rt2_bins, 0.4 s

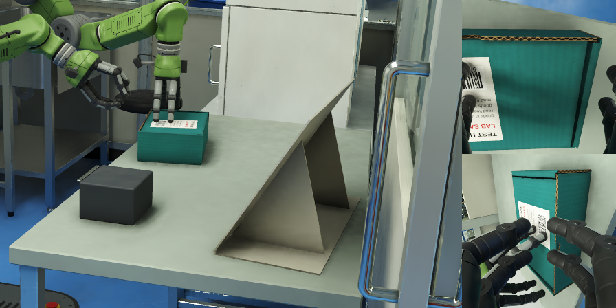R 399 -21 943, 82 14 -56, -55 -9 -83, 15, tips 19 -15 146, 18 16 147, -18 16 146, -18 -15 146. L 478 116 888, 0 4 -100, -17 99 4, 126, tips 19 74 147, 18 -74 147, -18 -75 146, -18 74 147. Base. Camera 1009 -1711 1342, -18 94 -29, 98 21 6

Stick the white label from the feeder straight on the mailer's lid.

0 124 103 150 124 142 126 153 128 111 128 128 144 128 128 143 128 128 112 128 130 139 160 128 128 128 0 128 128 128 128 128 128 128 128 128 128 128 128 128 128 128
